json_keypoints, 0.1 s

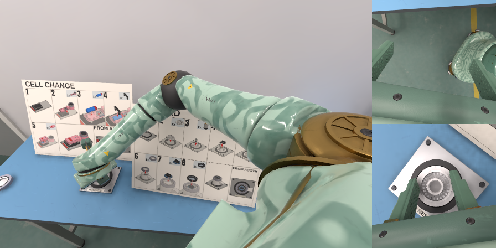R 568 -84 30, 51 -2 -86, -4 -100 0, 45. L 410 172 221, 20 -39 -90, -93 -36 -5, 110. Base. Head -48 44. Camera 126 -61 585, 48 -53 -69, -74 -67 0
{"right": {"points": [507.3, -82.0, 133.7, 569.4, -51.5, 30.4, 566.9, -116.4, 30.2]}, "left": {"points": [386.8, 218.8, 329.4, 349.9, 148.9, 218.1, 471.0, 195.9, 224.4]}, "base": [0.0, 0.0, 0.000], "head": [-0.837, 0.768]}

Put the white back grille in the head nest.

{"right": {"points": [507.7, -83.3, 133.6, 569.4, -46.6, 30.2, 566.5, -122.6, 29.5]}, "left": {"points": [387.2, 218.5, 329.4, 350.2, 148.7, 218.1, 471.3, 195.6, 224.4]}, "base": [0.0, -0.3, 0.000], "head": [-0.834, 0.768]}
